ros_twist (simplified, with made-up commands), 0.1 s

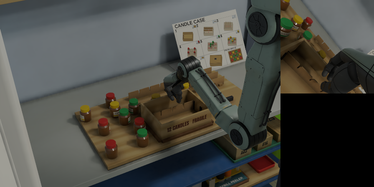R 555 -135 939, -2 -22 -98, 98 -22 3, 13, tips 19 41 149, 31 73 150, 8 73 150, -13 48 75. Base. Camera -394 895 1860, 64 -55 -54, -68 -74 -5

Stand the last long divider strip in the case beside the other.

twist: {linear: {x: 0.165, y: -0.014, z: 0.042}, angular: {x: 0.24, y: 0.02, z: 0.00}}
gripper: {position: 0.017}
thumb: {thumb_x: 0.000, thumb_y: 0.000, thumb_z: 0.000}
index: {index_x: 0.000, index_y: 0.000, index_z: 0.000}
middle: {middle_x: 0.000, middle_y: 0.000, middle_z: 0.000}
ring: {ring_x: 0.000, ring_y: 0.000, ring_z: 0.000}
cmd_vel: {linear: {x: 0.000, y: 0.000}, angular: {z: 0.00}}
